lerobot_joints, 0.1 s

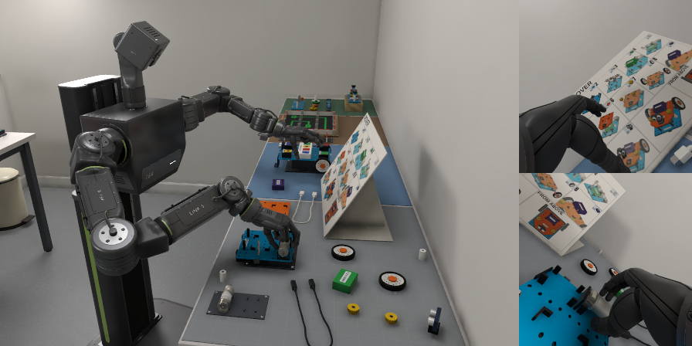R joints 60 42 -69 116 26 -68 60, 556 -89 54, 26 7 -96, 93 23 27, 33, tips 12 16 104, 20 62 105, 5 62 106, -9 35 50, -19 34 46. L joints 95 102 -104 137 15 -43 77, 469 382 143, 56 6 -83, -82 -10 -56, 81, tips 13 11 103, 20 -89 104, 5 -89 105, -9 -33 56, -18 -32 50. Torso joints 617. Base. Camera 889 -982 645, -38 84 -38, 91 40 -1
{"right_j1.pos": 59.9, "right_j2.pos": 42.2, "right_j3.pos": -68.9, "right_j4.pos": 116.2, "right_j5.pos": 26.3, "right_j6.pos": -68.3, "right_j7.pos": 59.6, "right_grip.pos": 41, "right_thumb_x.pos": 12.3, "right_thumb_y.pos": 16.1, "right_thumb_z.pos": 104.2, "right_index_x.pos": 19.9, "right_index_y.pos": 61.8, "right_index_z.pos": 105.2, "right_middle_x.pos": 5.2, "right_middle_y.pos": 62.2, "right_middle_z.pos": 105.5, "right_ring_x.pos": -8.7, "right_ring_y.pos": 34.6, "right_ring_z.pos": 50.3, "right_little_x.pos": -18.5, "right_little_y.pos": 33.7, "right_little_z.pos": 45.6, "left_j1.pos": 95.1, "left_j2.pos": 102.1, "left_j3.pos": -103.7, "left_j4.pos": 137.0, "left_j5.pos": 14.7, "left_j6.pos": -43.1, "left_j7.pos": 77.4, "left_grip.pos": 100, "left_thumb_x.pos": 12.7, "left_thumb_y.pos": 10.6, "left_thumb_z.pos": 103.2, "left_index_x.pos": 19.9, "left_index_y.pos": -88.9, "left_index_z.pos": 104.3, "left_middle_x.pos": 5.3, "left_middle_y.pos": -89.5, "left_middle_z.pos": 105.3, "left_ring_x.pos": -8.6, "left_ring_y.pos": -33.2, "left_ring_z.pos": 56.1, "left_little_x.pos": -17.7, "left_little_y.pos": -32.3, "left_little_z.pos": 50.1, "t1.pos": 617.2, "forward.pos": 0.0, "left.pos": 0.0, "turn_left.pos": 0.0}

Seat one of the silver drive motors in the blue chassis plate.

{"right_j1.pos": 60.4, "right_j2.pos": 42.9, "right_j3.pos": -68.6, "right_j4.pos": 116.7, "right_j5.pos": 27.3, "right_j6.pos": -68.6, "right_j7.pos": 58.9, "right_grip.pos": 42, "right_thumb_x.pos": 12.5, "right_thumb_y.pos": 15.3, "right_thumb_z.pos": 104.2, "right_index_x.pos": 19.9, "right_index_y.pos": 62.0, "right_index_z.pos": 105.2, "right_middle_x.pos": 5.2, "right_middle_y.pos": 62.5, "right_middle_z.pos": 105.5, "right_ring_x.pos": -8.8, "right_ring_y.pos": 34.0, "right_ring_z.pos": 53.6, "right_little_x.pos": -17.5, "right_little_y.pos": 32.6, "right_little_z.pos": 47.9, "left_j1.pos": 95.1, "left_j2.pos": 102.1, "left_j3.pos": -103.7, "left_j4.pos": 137.0, "left_j5.pos": 14.7, "left_j6.pos": -43.1, "left_j7.pos": 77.4, "left_grip.pos": 100, "left_thumb_x.pos": 12.6, "left_thumb_y.pos": 10.3, "left_thumb_z.pos": 103.3, "left_index_x.pos": 19.9, "left_index_y.pos": -88.9, "left_index_z.pos": 104.3, "left_middle_x.pos": 4.8, "left_middle_y.pos": -89.5, "left_middle_z.pos": 105.3, "left_ring_x.pos": -8.6, "left_ring_y.pos": -33.3, "left_ring_z.pos": 55.9, "left_little_x.pos": -17.8, "left_little_y.pos": -32.2, "left_little_z.pos": 50.7, "t1.pos": 617.2, "forward.pos": 0.0, "left.pos": 0.0, "turn_left.pos": 0.0}
